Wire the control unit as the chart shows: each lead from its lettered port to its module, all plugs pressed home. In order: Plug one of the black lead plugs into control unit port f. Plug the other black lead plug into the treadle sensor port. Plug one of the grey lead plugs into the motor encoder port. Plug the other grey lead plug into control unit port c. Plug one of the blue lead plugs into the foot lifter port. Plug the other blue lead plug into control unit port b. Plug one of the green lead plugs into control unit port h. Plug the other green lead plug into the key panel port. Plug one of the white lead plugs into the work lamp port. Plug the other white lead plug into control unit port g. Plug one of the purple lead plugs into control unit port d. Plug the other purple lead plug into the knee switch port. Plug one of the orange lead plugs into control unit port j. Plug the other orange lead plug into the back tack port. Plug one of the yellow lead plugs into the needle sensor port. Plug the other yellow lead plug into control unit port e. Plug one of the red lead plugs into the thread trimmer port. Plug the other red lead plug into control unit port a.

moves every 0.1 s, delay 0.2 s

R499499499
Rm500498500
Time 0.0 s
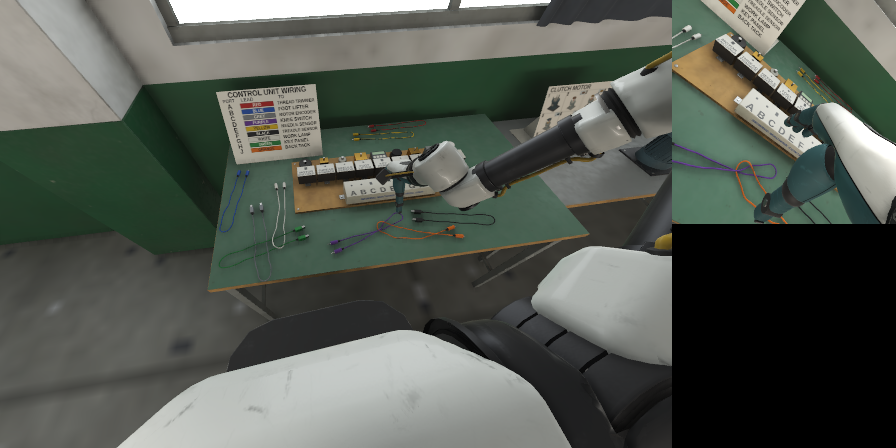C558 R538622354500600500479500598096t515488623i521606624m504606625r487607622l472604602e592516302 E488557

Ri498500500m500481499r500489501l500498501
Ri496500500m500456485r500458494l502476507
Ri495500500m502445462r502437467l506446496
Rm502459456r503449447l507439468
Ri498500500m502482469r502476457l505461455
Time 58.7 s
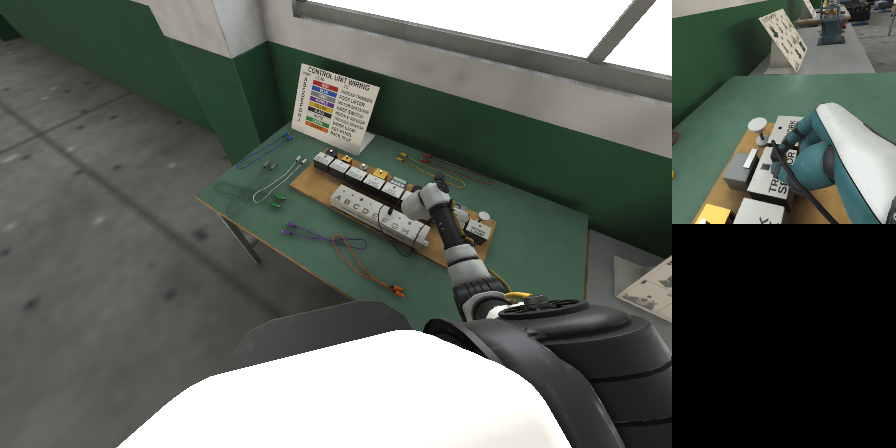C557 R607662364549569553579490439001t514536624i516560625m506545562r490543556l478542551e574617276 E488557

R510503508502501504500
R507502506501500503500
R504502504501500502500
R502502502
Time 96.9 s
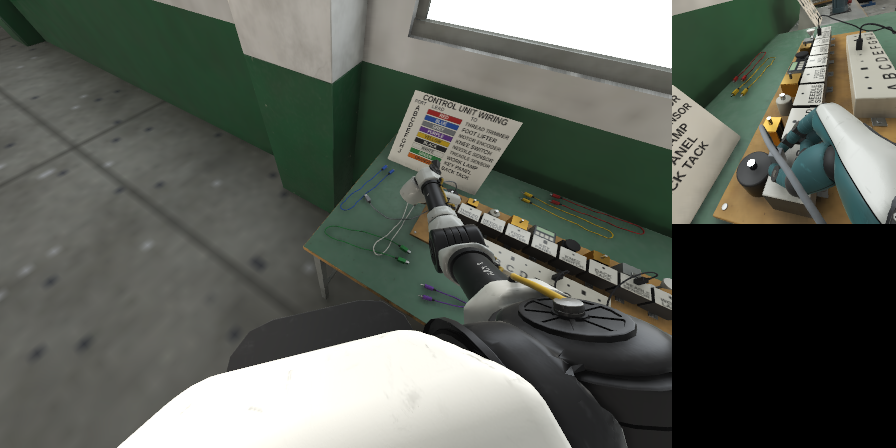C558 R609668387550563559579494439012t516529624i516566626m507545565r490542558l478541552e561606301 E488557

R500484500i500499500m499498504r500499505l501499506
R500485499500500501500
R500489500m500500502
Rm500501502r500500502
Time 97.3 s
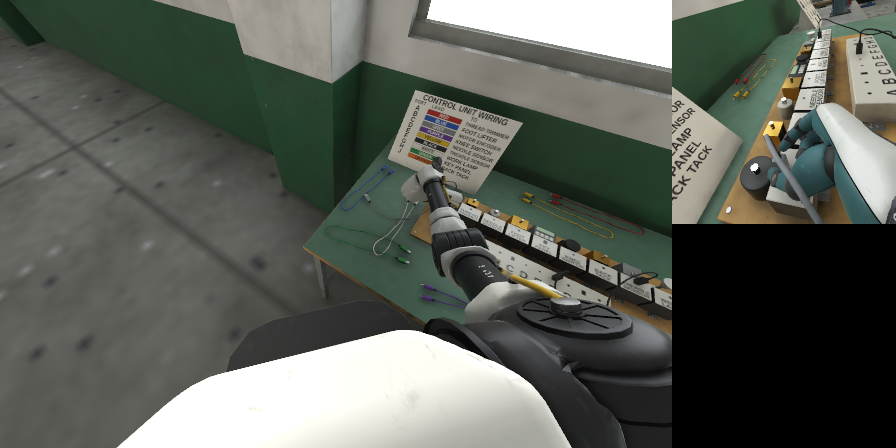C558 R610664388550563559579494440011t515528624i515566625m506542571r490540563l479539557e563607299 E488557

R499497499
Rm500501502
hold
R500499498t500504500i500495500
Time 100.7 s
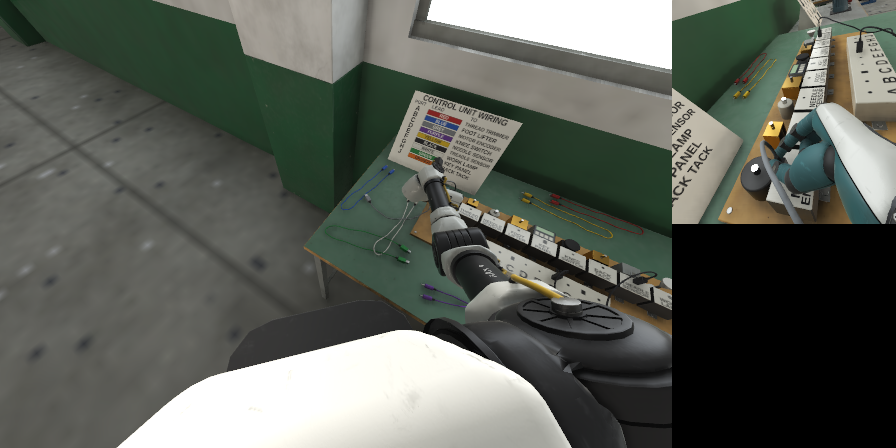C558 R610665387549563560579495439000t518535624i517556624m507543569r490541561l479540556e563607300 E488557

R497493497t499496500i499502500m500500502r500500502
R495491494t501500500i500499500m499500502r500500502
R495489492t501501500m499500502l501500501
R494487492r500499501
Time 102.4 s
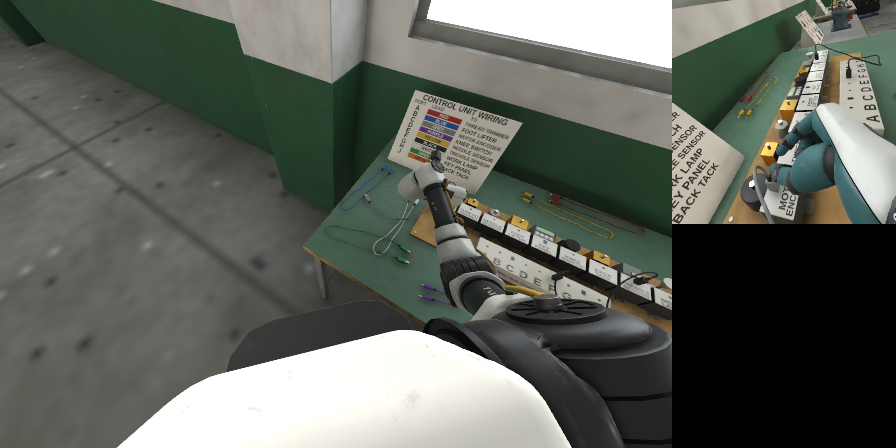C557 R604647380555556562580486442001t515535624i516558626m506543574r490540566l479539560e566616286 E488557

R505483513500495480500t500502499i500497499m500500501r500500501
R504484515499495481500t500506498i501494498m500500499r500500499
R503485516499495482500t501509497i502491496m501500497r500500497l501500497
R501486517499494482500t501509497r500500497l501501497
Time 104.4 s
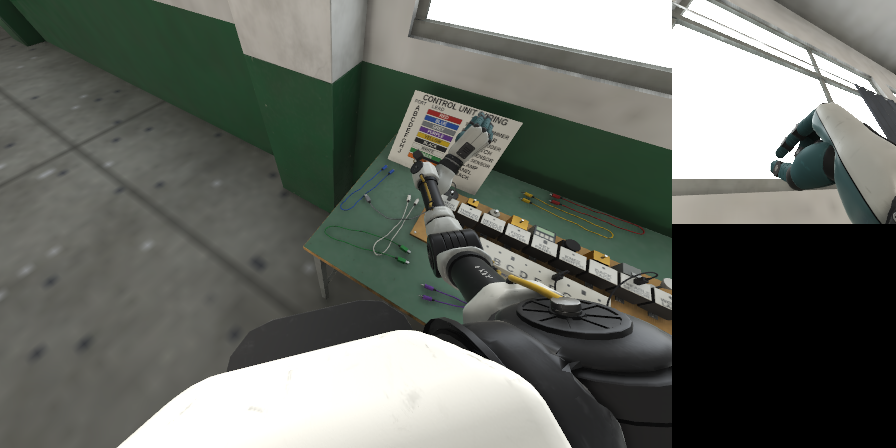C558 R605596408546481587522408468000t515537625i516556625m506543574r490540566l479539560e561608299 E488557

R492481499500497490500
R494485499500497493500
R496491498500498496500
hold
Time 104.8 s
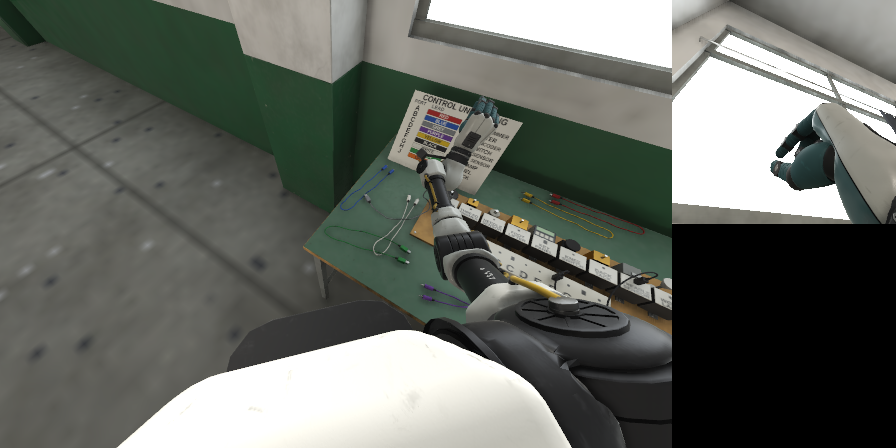C558 R602587410537475589508405470000t515537625i516556625m506543574r490540566l479539560e564608298 E488557

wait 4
R499497498
hold
hold
hold
B503500500
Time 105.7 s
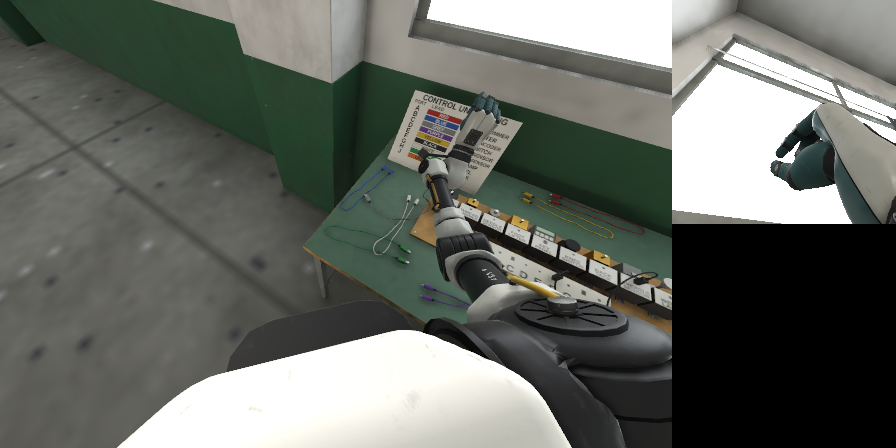C558 R601586409536474590506405470000t515537625i516556625m506543574r490540566l479539560e564608298 E488557

B511499500
B523498499
B532497499
B537497499
B535497500
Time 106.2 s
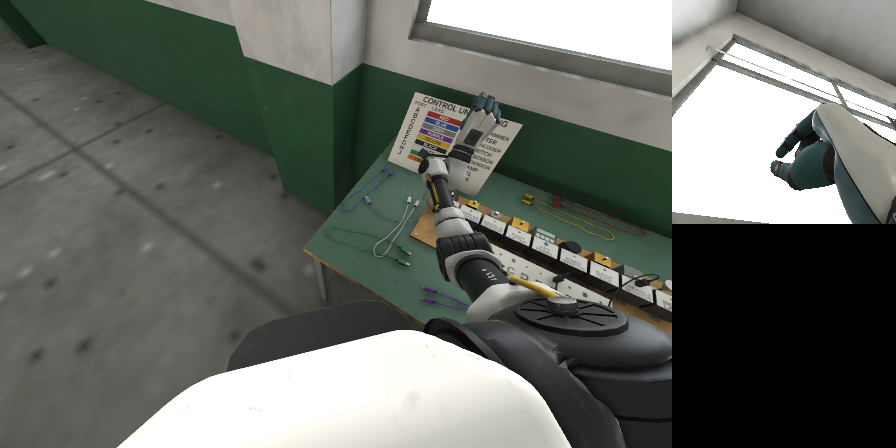C557 R601585410536473590506405469000t515537625i516556625m506543574r490540566l479539560e564608302 E488557

B529497500
B518498500
hold
hold
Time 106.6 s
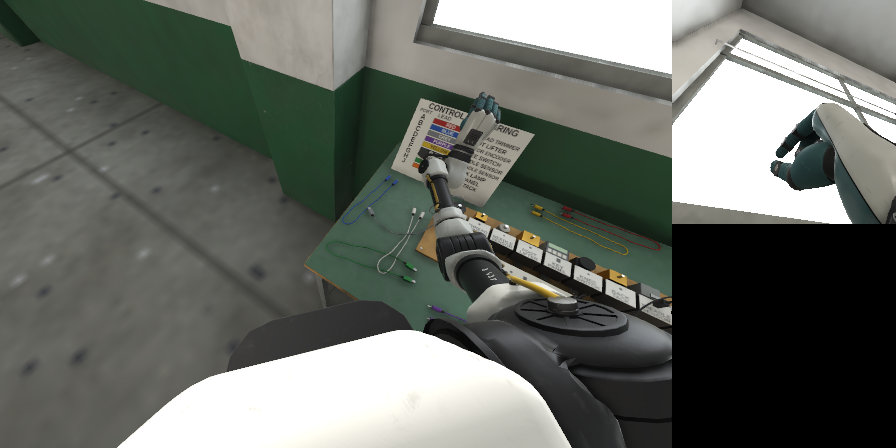C558 R601587409536474590506405470000t515537625i516556625m506543574r490540566l479539560e565608295 E488557

hold
R498498499
hold
hold
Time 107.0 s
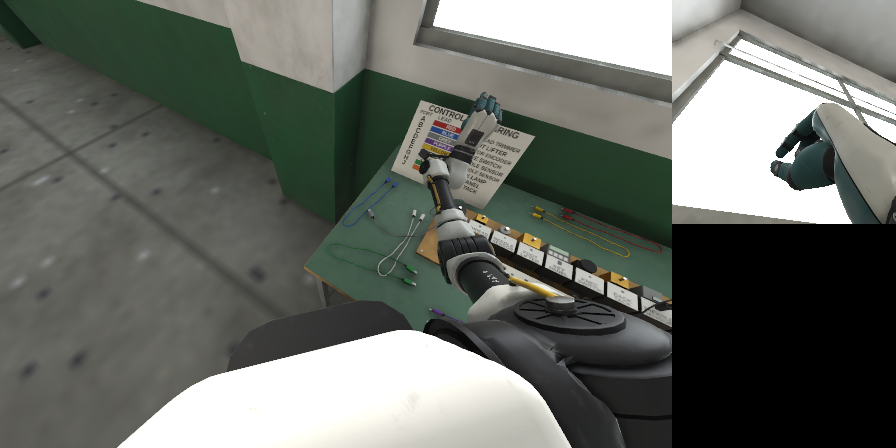C557 R601585409536474590506405469000t515537625i516556625m506543574r490540566l479539560e565608298 E488557

hold
hold
hold
hold
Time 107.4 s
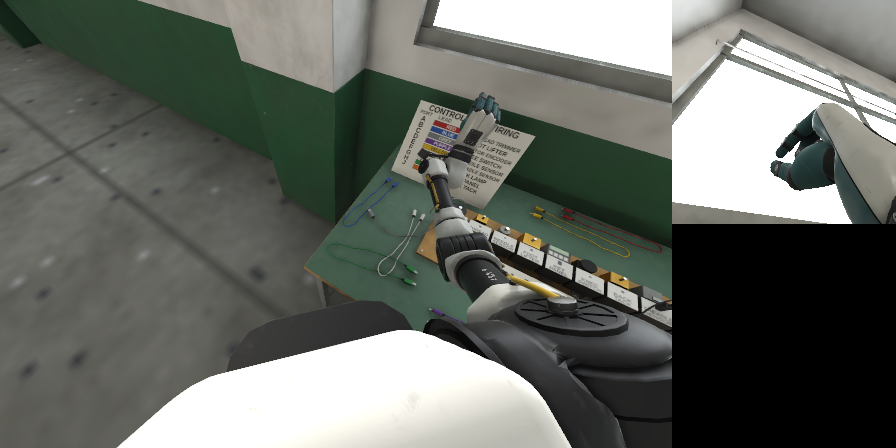C558 R601586409536474590506405470000t515537625i516556625m506543574r490540566l479539560e565608297 E488557

R497506492499498497500
R495514486498496494500
R491520481496493490500
R487519481496492487500
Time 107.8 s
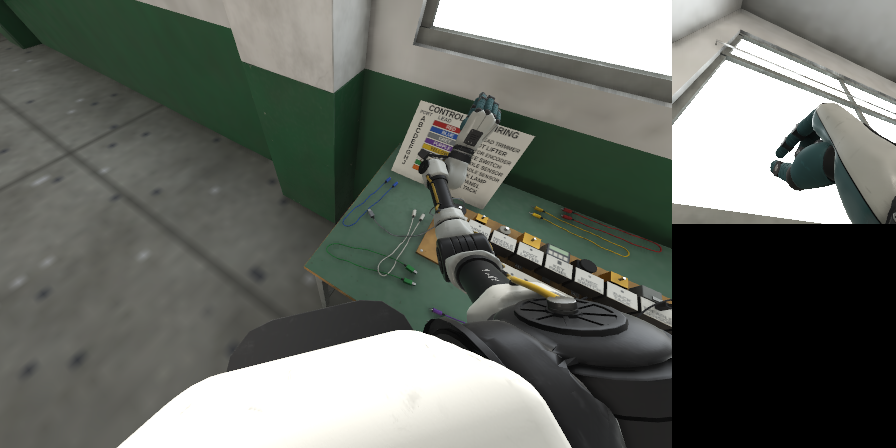C558 R600588408534474591505404471000t515537625i516556625m506543574r490540566l479539560e566610295 E488557

R483521483494492484500
R480521486493492483500
R478522488492492482500
R478522490492492483500
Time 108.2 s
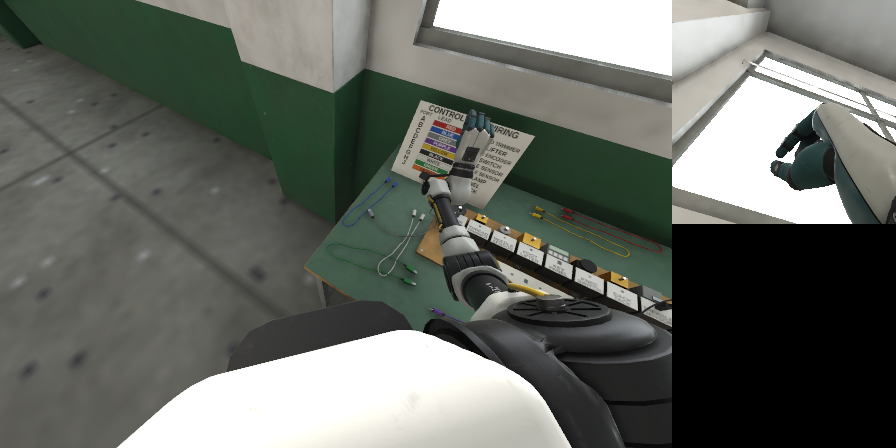C558 R594597402519476595489403478000t515537625i516556625m506543574r490540566l479539560e569614286 E488557

R477522491492492483500
R477523491492491483500
R476524490491491483500
R476525490491491483500
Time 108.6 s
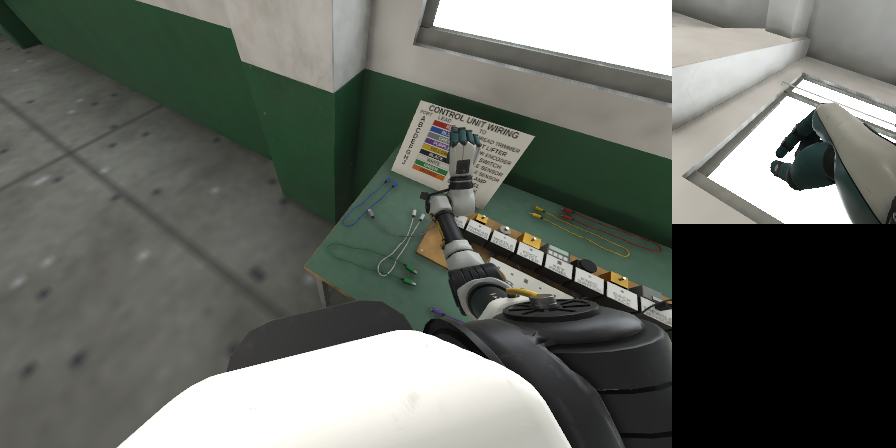C558 R585607398504485599468406487000t515537625i516556625m506543574r490540566l479539560e571616281 E488557

R476525490491491483500
R476527490491491483500
R476527490491491484500
R475528489492491484500
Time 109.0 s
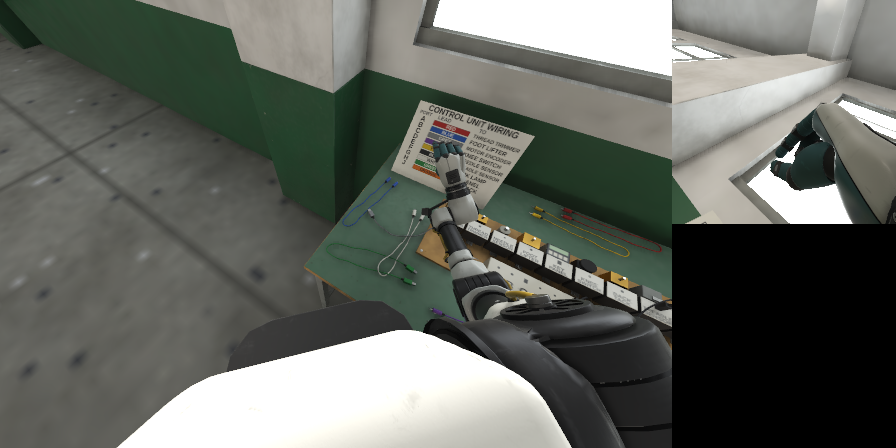C558 R575619395490498599448415493000t515537625i516556625m506543574r490540566l479539560e573617277 E488557

R476528488492491484500
R476528488491490484500
R476529488491490484500
R476529487491490484500
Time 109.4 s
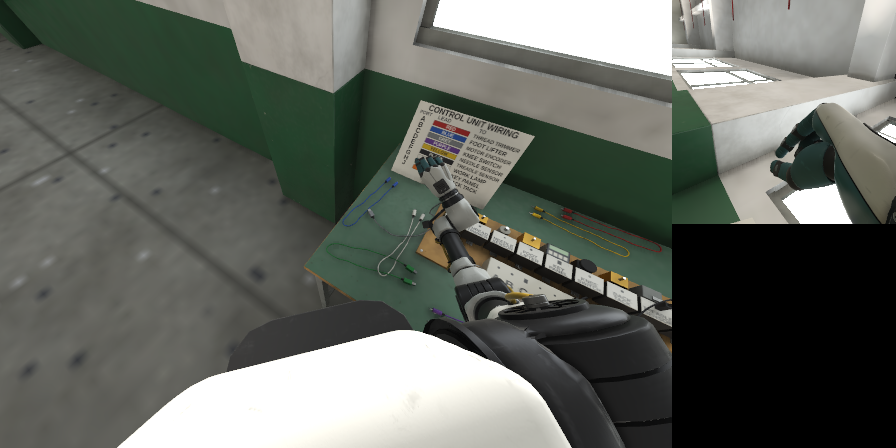C558 R564633390478516596429430495000t515537625i516556625m506543574r490540566l479539560e574618275 E488557

R476528487492490484500
R477526487492490483500
R477525488492489483500
R477523488492489483500
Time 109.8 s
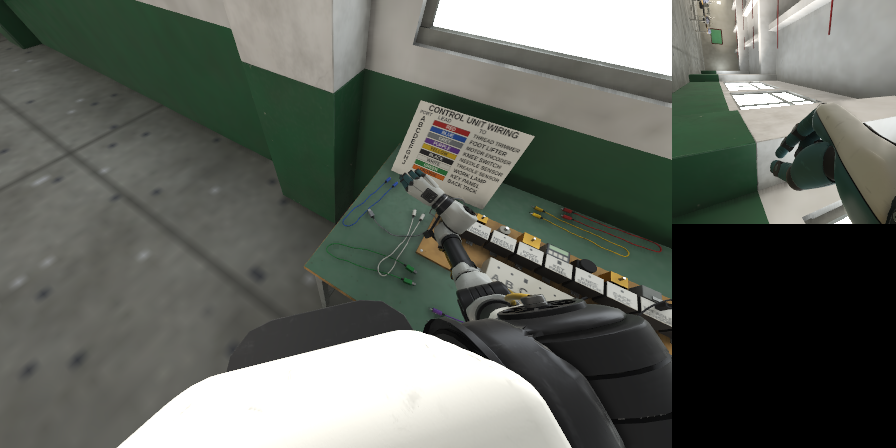C557 R555645386472530591417444493000t515537625i516556625m506543574r490540566l479539560e574618273 E488557

R477522490493489484500
R478521491494490483500
R479521492494490483500
R480520493495490482500
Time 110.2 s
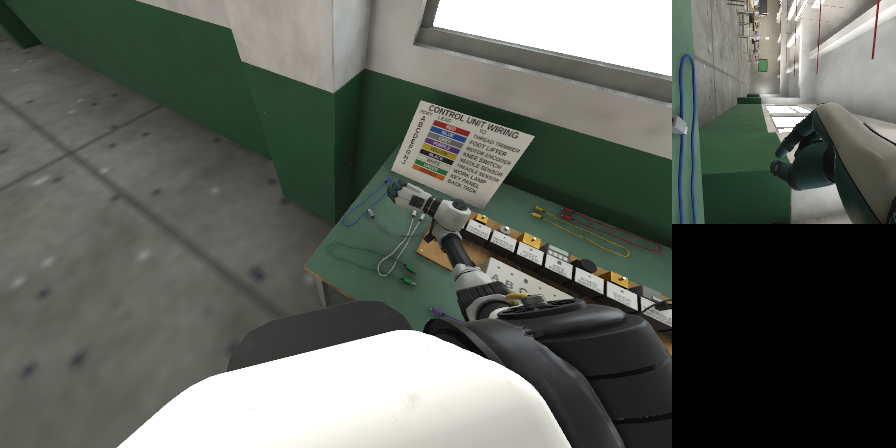C557 R546656381468546583408464485000t515537625i516556625m506543574r490540566l479539560e574618275 E488557

R482521496495491483500
R484522499496492483500
R487524500497493485500
R490525501498494487500
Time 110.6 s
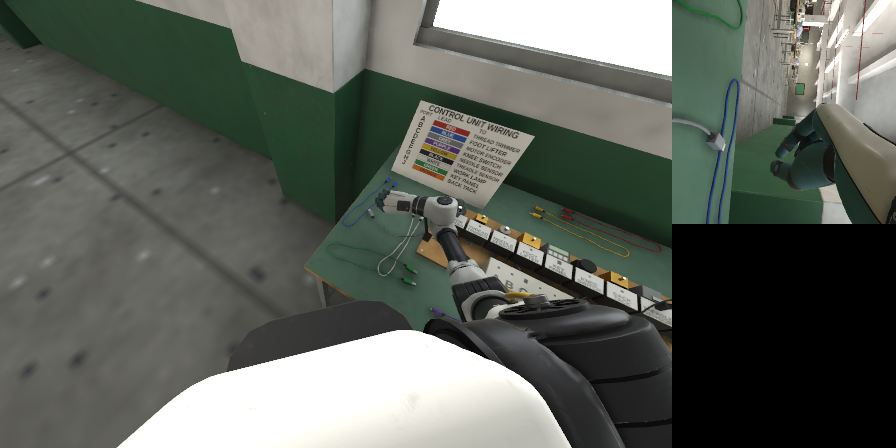C557 R539665379471559575404486475000t515537625i516556625m506543574r490540566l479539560e571618278 E488557

R493523500498496492500
R495518499499498496500
R498511498
hold
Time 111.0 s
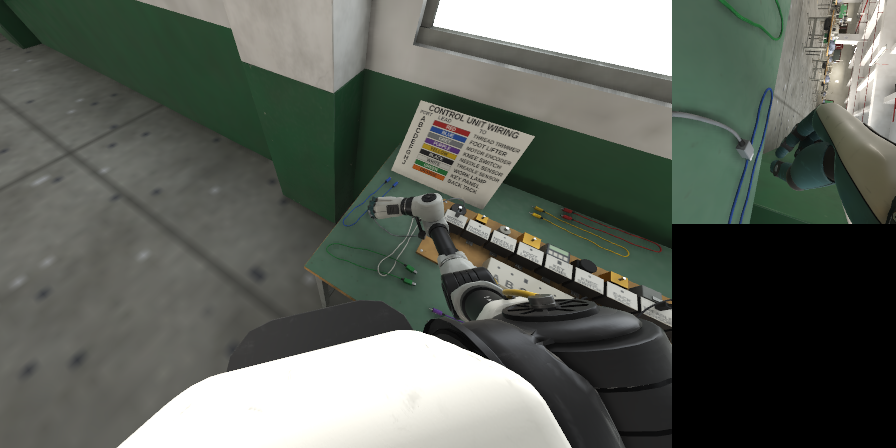C558 R536676379475565572405499468000t515537625i516556625m506543574r490540566l479539560e566617283 E488557

hold
hold
hold
hold
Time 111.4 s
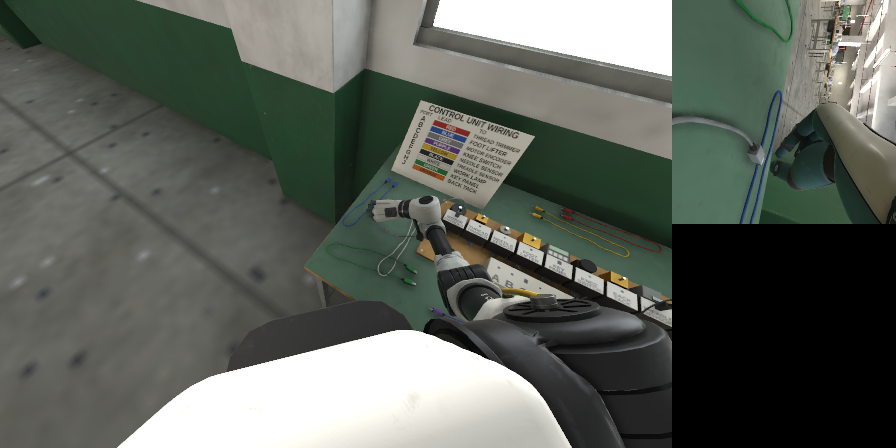C558 R536678379476565572405500468000t515537625i516556625m506543574r490540566l479539560e566617283 E488557

R499499500
hold
hold
R500498500
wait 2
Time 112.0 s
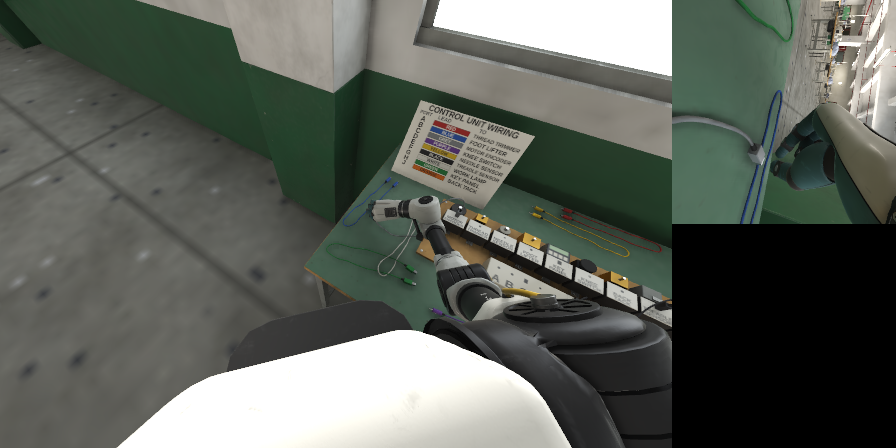C558 R536678379476565572405500468000t515537625i516556625m506543574r490540566l479539560e566617284 E488557

R499498499t500490499i499511500
hold
Rt500491500
hold
hold
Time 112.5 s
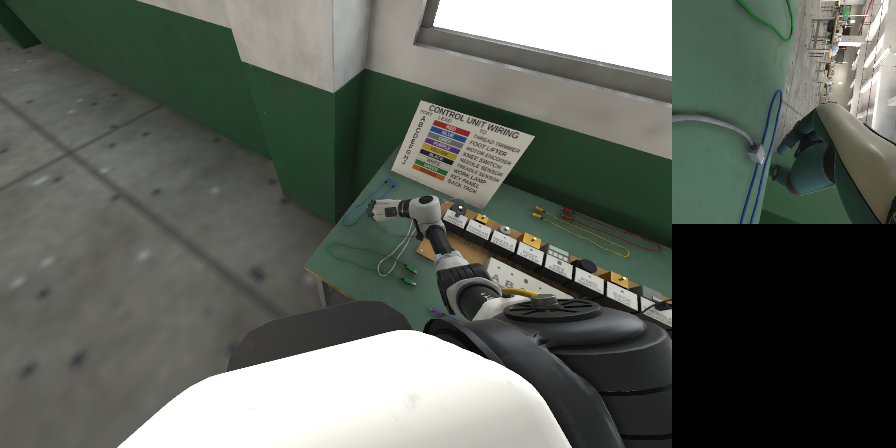C558 R536678380476565572405500468010t515529624i516565625m506543574r490540566l479539560e566617284 E488557

hold
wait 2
R499501499500499500500
R499505499500497500500
R498509500500497500500
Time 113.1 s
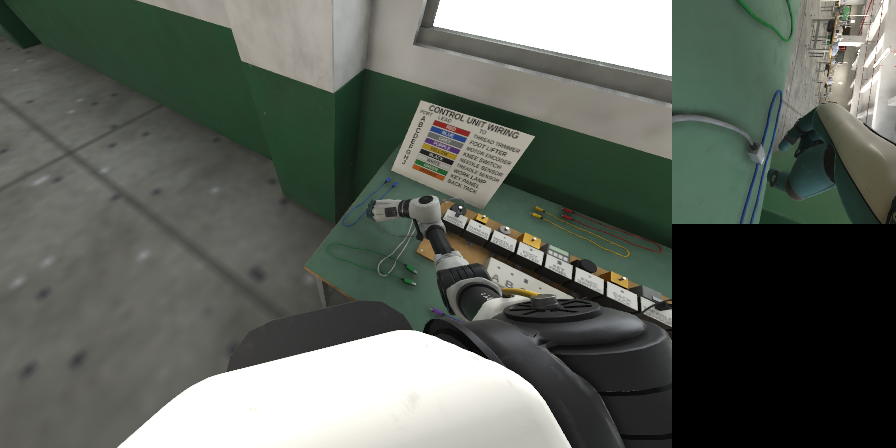C558 R536679379475566571406500467013t515527625i515567625m506543574r490540566l479539560e565617284 E488557

R498512500500497499500
R498512500
R499510499500499500500
R499507499
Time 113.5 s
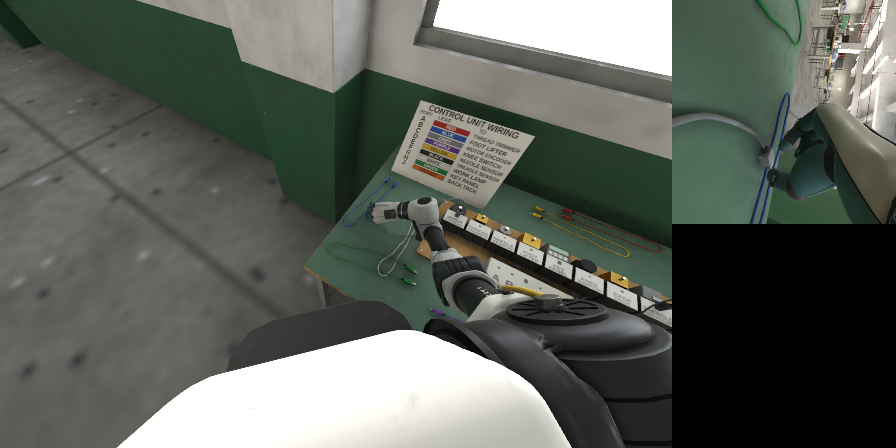C558 R535684380473566570407500464013t515527625i515567625m506543574r490540566l479539560e563615289 E488557

R499505498
R499502499
hold
R500500499
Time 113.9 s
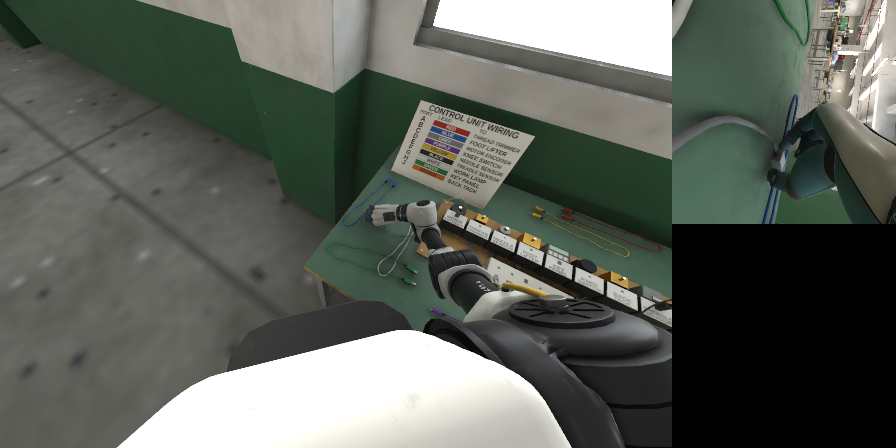C558 R535686380472565570407500463013t514527625i515567625m506543574r490540566l479539560e561614291 E488557

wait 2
Rt501507500i500496501
Ri500496500
Ri500495500
Rt501506500i501492500
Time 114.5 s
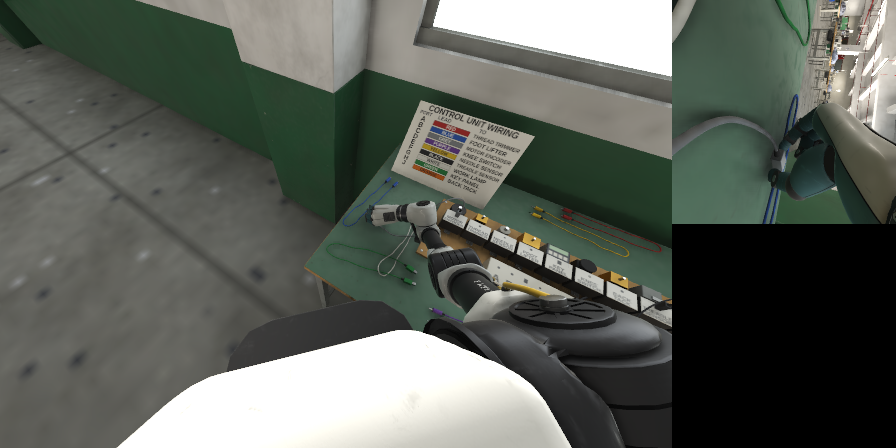C557 R535686380472565570407500463010t514529625i515566626m506543574r490540566l479539560e561614292 E488557

Rt501505500i501493500
Rt501506499i501492499
Rt501506498i501491497l500500499
Rt502513495i503484494m500500497r500501498l500500498
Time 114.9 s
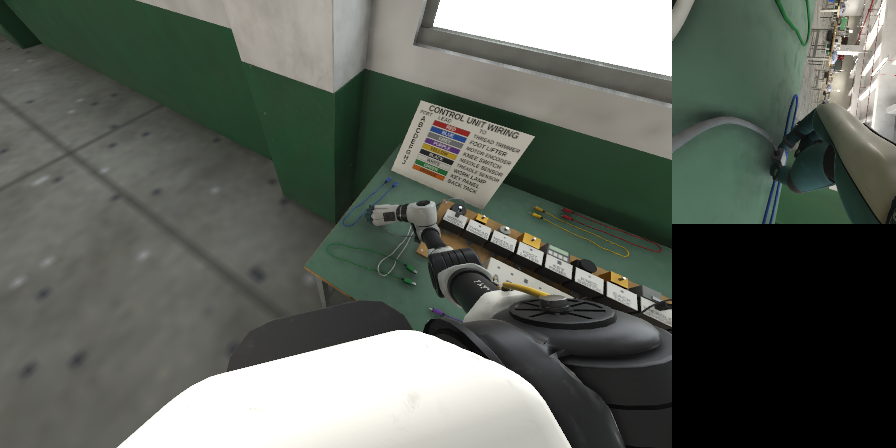C557 R535686380472565570407500463004t514534625i515563627m506543574r490540566l479539560e561614292 E488557

Rt502520492i504477491r500500497l500500497
Rt502522491i504476490m500500497r500500497l501500497
Rm500500497r500500497
Rm500500497r500500497l501501497
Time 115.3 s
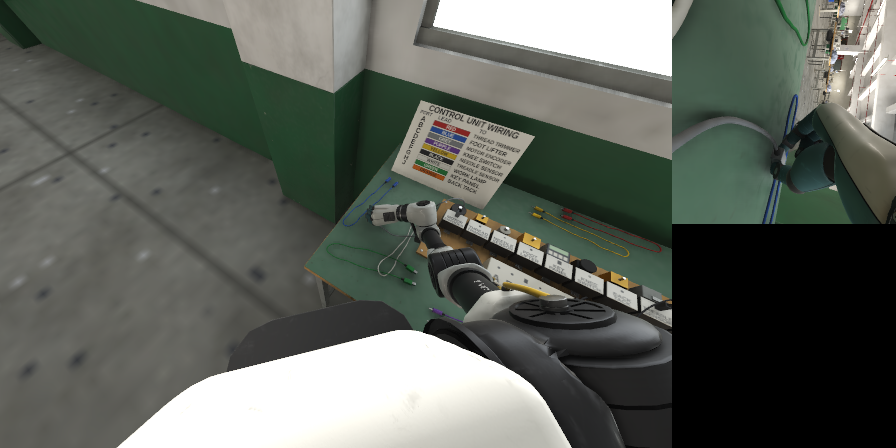C557 R535686380472565570407499463001t515536624i515561626m507544572r490540564l479539558e561614292 E488557

Rt503520492m500500497r500500497
Rm500500497r500500497l500500498
Rm500500497r500501497l500500498
hold
